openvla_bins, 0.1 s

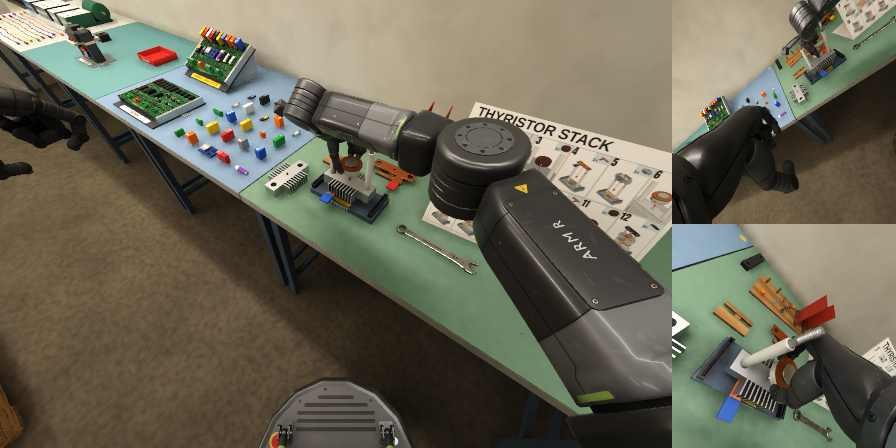R 29 -156 674, 15 66 73, 59 -65 47, 42, tips 15 19 124, 24 73 125, 6 78 125, -10 43 56, -22 42 51. L -398 -88 376, 0 61 79, -57 65 -51, 30, tips 16 -16 107, 16 -78 108, 6 -44 74, -10 -40 66, -21 -39 59. Base. Head 0 48. Camera 561, 0 -62 -79

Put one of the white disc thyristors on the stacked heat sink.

128 130 131 128 128 128 71 128 128 128 128 128 128 128 128 128 128 128 128 128 128 128 128 128 128 128 128 128 79 128 128 128 128 128 128 128 128 128 128 128 128 128 128 128 128 128 128 128 128
